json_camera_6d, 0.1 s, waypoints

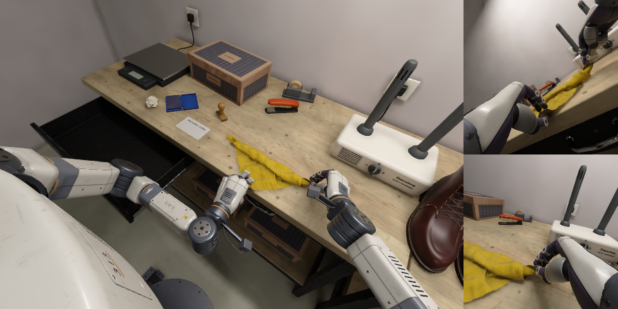R 258 86 672, -24 10 97, 58 -78 22, 0, tips 15 43 124, 23 53 125, 6 54 125, -10 43 56, -22 42 51. L 48 98 686, 35 -6 94, -35 92 19, 14, tips 15 -31 125, 24 -59 126, 6 -61 126, -10 -40 66, -21 -39 60. Base. Camera 1510, 3 -64 -77
{"right": {"position": [0.258, 0.086, 0.672], "rotation": [-0.778, -0.615, -0.132, 0.581, -0.783, 0.224], "gripper": 0.000, "thumb": [0.015, 0.043, 0.124], "index": [0.023, 0.053, 0.125], "middle": [0.006, 0.054, 0.125], "ring": [-0.010, 0.043, 0.056], "little": [-0.022, 0.042, 0.051]}, "left": {"position": [0.048, 0.098, 0.686], "rotation": [0.869, 0.396, -0.295, -0.352, 0.916, 0.193], "gripper": 0.014, "thumb": [0.015, -0.031, 0.125], "index": [0.024, -0.059, 0.126], "middle": [0.006, -0.061, 0.126], "ring": [-0.010, -0.040, 0.066], "little": [-0.021, -0.039, 0.060]}, "base": [0.000, 0.000, 0.000]}

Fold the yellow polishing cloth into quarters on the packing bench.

{"right": {"position": [0.258, 0.086, 0.672], "rotation": [-0.776, -0.616, -0.135, 0.579, -0.780, 0.238], "gripper": 0.000, "thumb": [0.016, 0.052, 0.120], "index": [0.022, 0.050, 0.123], "middle": [0.006, 0.049, 0.122], "ring": [-0.011, 0.042, 0.057], "little": [-0.022, 0.042, 0.051]}, "left": {"position": [0.048, 0.100, 0.686], "rotation": [0.870, 0.396, -0.295, -0.347, 0.915, 0.205], "gripper": 0.007, "thumb": [0.015, -0.035, 0.125], "index": [0.024, -0.054, 0.126], "middle": [0.006, -0.058, 0.125], "ring": [-0.010, -0.041, 0.064], "little": [-0.021, -0.039, 0.059]}, "base": [0.000, 0.000, 0.000]}
